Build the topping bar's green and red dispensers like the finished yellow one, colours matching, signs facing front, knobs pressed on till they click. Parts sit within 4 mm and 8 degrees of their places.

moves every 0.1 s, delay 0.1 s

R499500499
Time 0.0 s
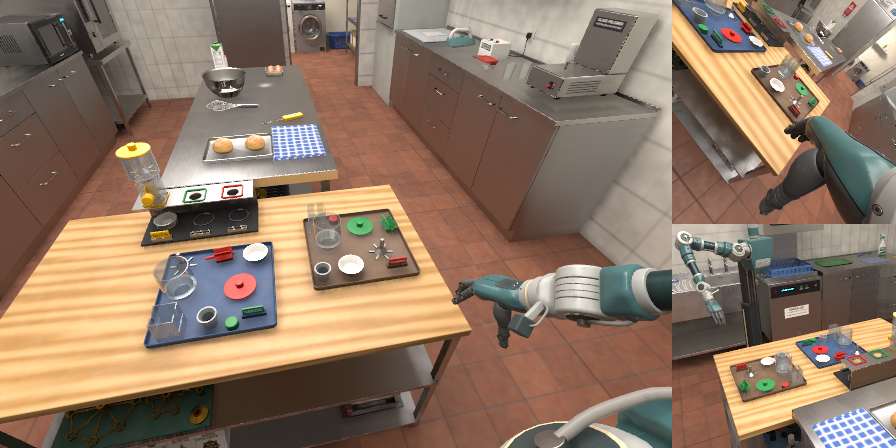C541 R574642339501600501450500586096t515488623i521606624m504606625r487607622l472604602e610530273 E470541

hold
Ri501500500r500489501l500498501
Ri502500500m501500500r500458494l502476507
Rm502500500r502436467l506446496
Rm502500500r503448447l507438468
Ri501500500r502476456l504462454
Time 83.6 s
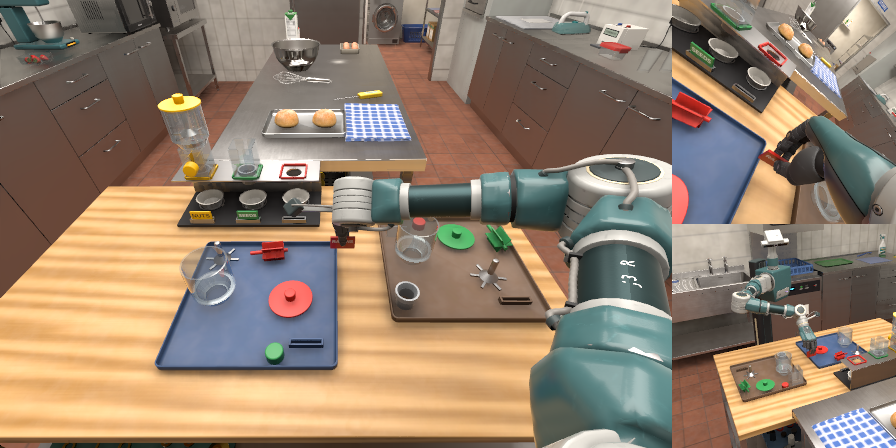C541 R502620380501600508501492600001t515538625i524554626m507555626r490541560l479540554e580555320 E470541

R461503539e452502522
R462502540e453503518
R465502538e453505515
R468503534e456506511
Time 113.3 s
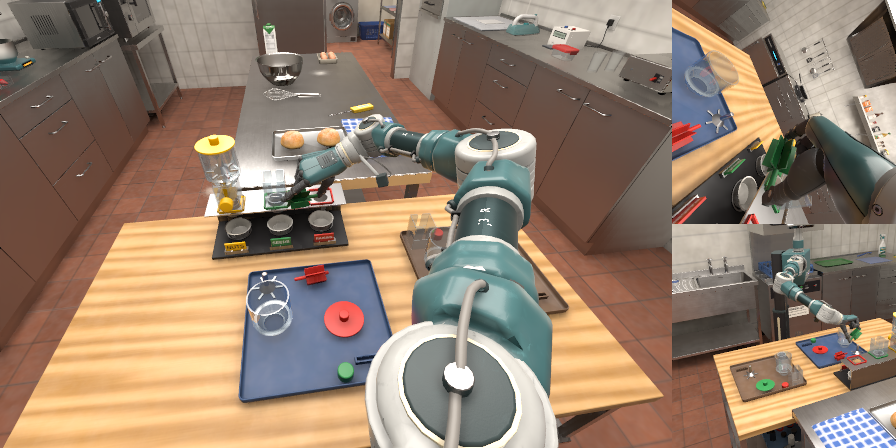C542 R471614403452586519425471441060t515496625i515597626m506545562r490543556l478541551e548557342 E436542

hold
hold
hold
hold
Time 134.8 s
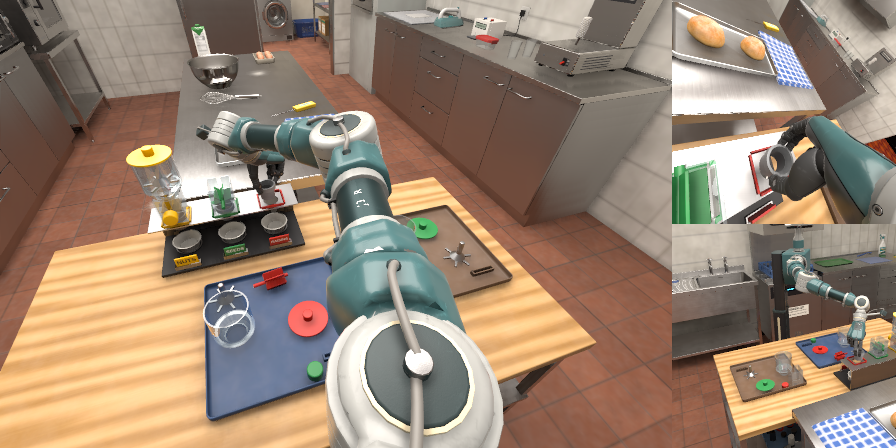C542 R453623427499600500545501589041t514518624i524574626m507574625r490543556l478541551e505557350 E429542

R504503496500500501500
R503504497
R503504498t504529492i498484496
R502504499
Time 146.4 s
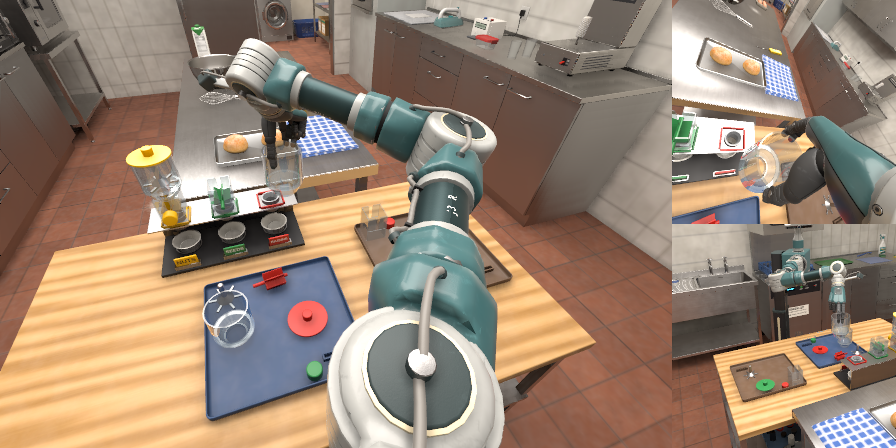C542 R468585406498600499524501597083t515499625i524598626m507597625r490542556l478542551e539555346 E429542

R446491512501498500500
R446493511i499494502r500501499e443494506
R448495510501499499500
R452496509
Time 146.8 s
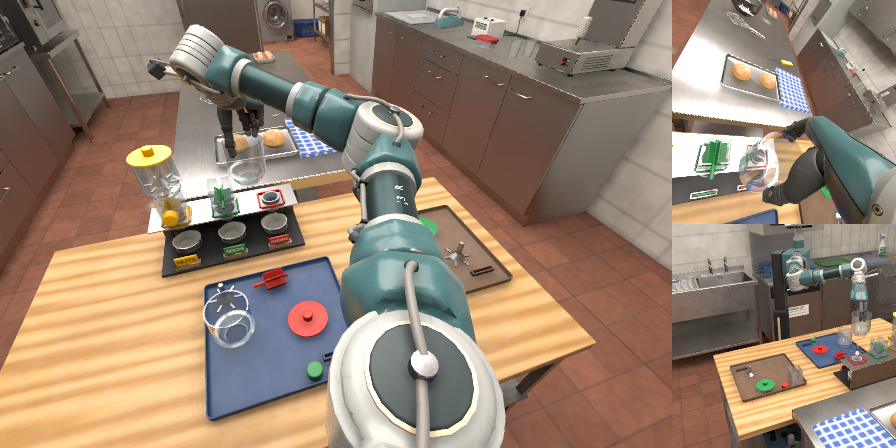C542 R445583412498600499522501598084t515499625i524599626m507597625r490543556l478542551e516554350 E429542

R458500507501499499500i498491502
R465502506
R474506504
R482508502501500500500
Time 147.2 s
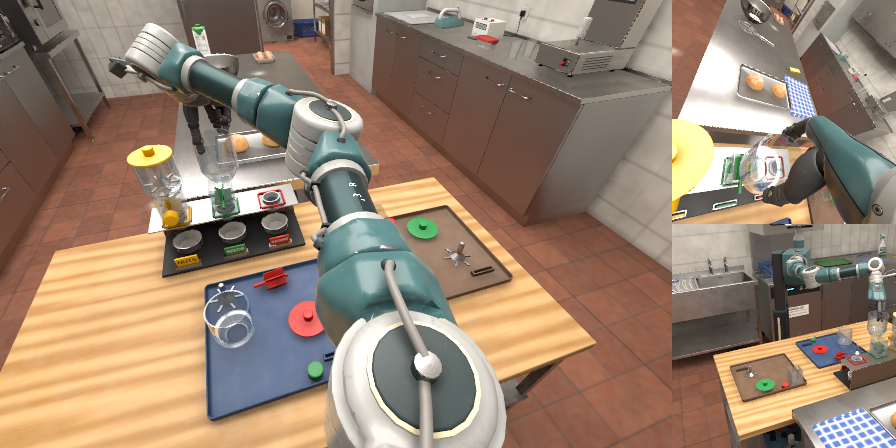C542 R428583416500600499520501598084t515499624i523600626m506596625r490543556l478542551e496551349 E429542

R492506500
R498501499
hold
hold
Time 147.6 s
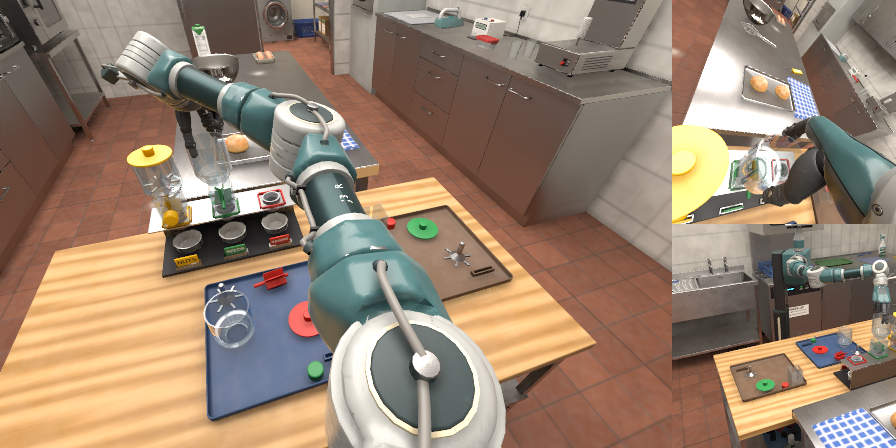C542 R424586416500600500520500598084t515499624i523600626m506596625r490543556l478542551e490552348 E429542

hold
hold
R502499497
hold
hold
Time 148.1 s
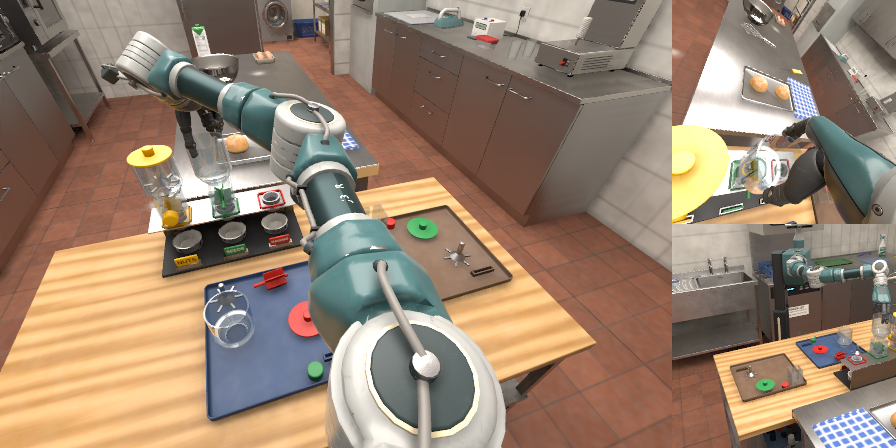C542 R424586416500600500520500598084t515499624i523600626m506596625r490543556l478542551e490552348 E429542

R502498498
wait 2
R501499498
R501501498501500501500
R501503498502500501500
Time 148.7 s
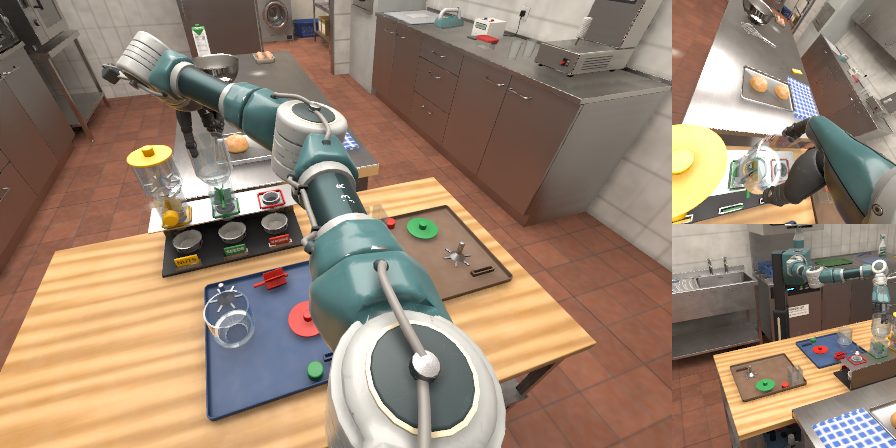C542 R425586416500600500520500598084t515499624i523600626m506596625r490543556l478542551e490552348 E429542

R502504499
R501504499
R501504498
R500504497
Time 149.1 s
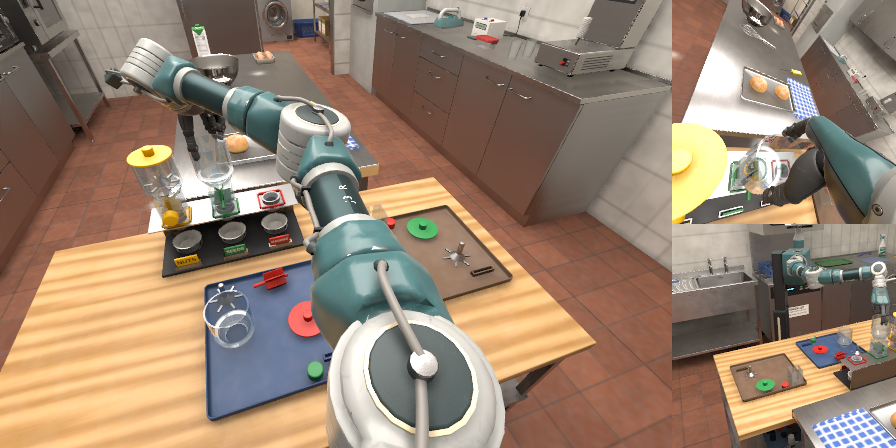C542 R425588417500600501521499598084t515499624i523600626m506596625r490543556l478542551e492553348 E429542

R501504498
R501503498
hold
hold
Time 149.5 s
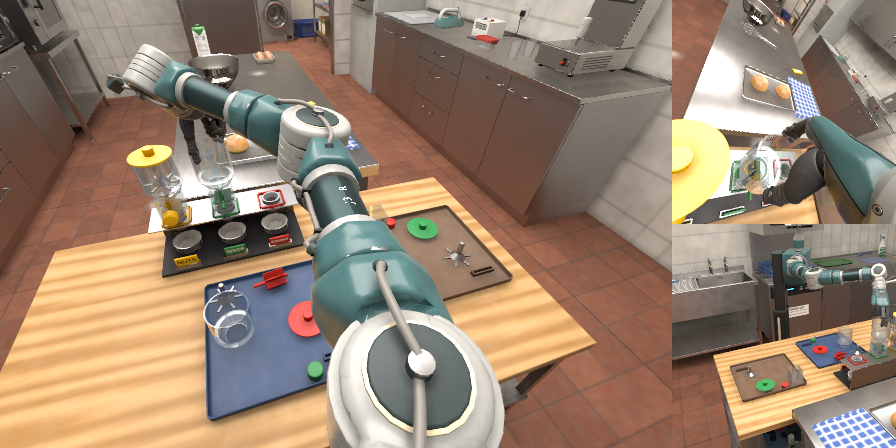C542 R425590417500600501520499598084t515499624i523600626m506596625r490543556l478542551e492554348 E429542

R501499498
hold
Rt500511501i500496501m500493500
R501500498t499500500i500499500m500499500
Rt500499500i500501500m500501500
Rt500499500i500502499m500502500
Rt500499500m500502500
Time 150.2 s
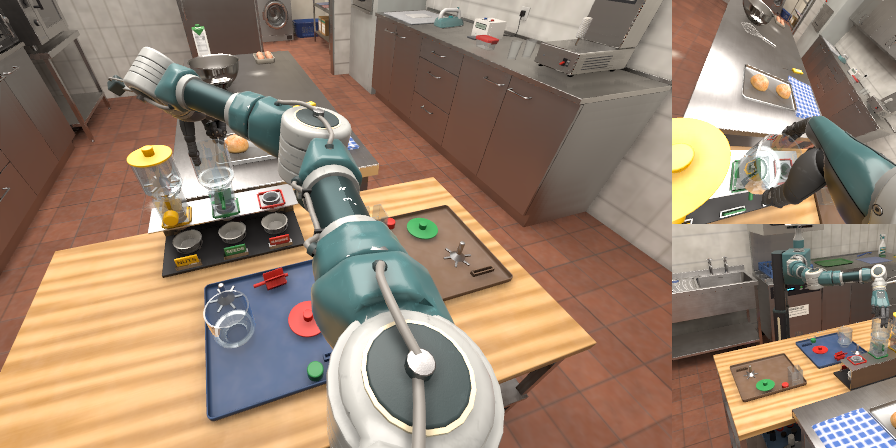C542 R425591416500600501520499598087t515497624i523600626m506597625r490543556l478542551e492554348 E429542

Rt500498500i500501500m500503500
R501494498t500493499i500502500m500506500r500499504l500499502
R501486498i500503499l500498505
R502480493t500508501i500494500m500493500r500498510l501498508
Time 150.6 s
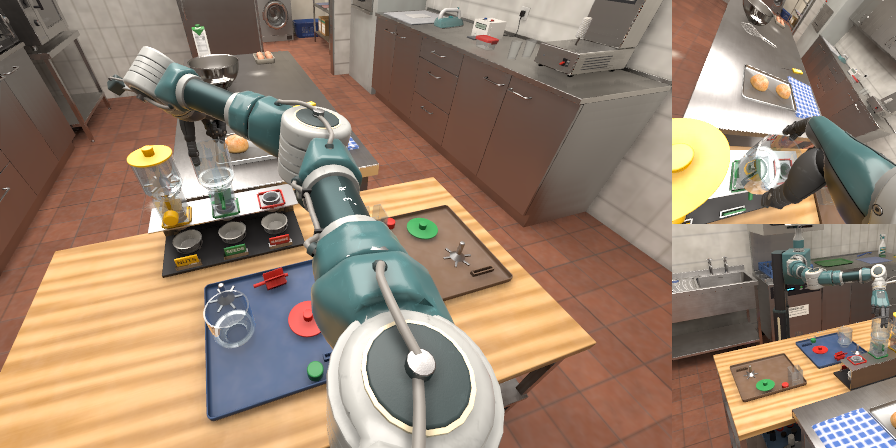C542 R425590417500600501520499598094t515493624i523603625m506601626r490543556l478541551e492554349 E429542

R503477484501500500500t500515501i500490500m500489500
R505479472502500500500m500489500
R508484460503501500500t500510500i501491500m500489500l500500501
R509492451503501500500t500511500i500489500m500488500
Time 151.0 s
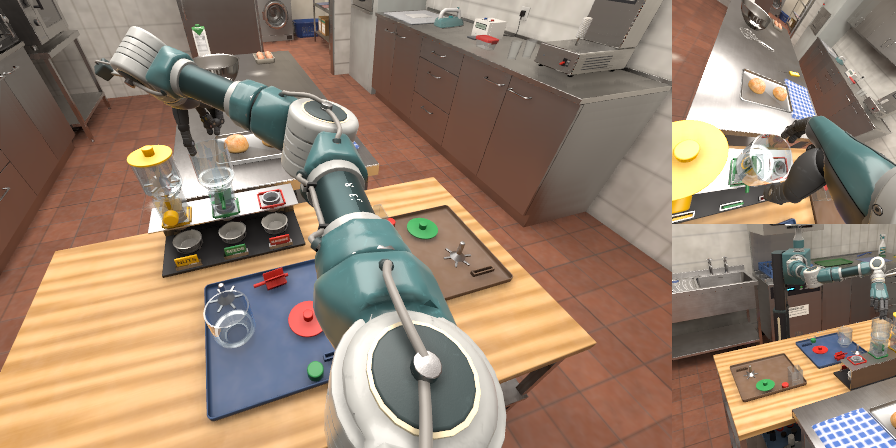C542 R426582411499600503521497598075t515504625i523593626m506593626r490541566l479539559e495552349 E429542

R508501447502501500500t500512500i500489500m500488500
R507516451502501500500t500510500i500490500m500488500
R505532460t500509500i500489500m500488500
R505544468501500499500t500509500i500488500m500487500
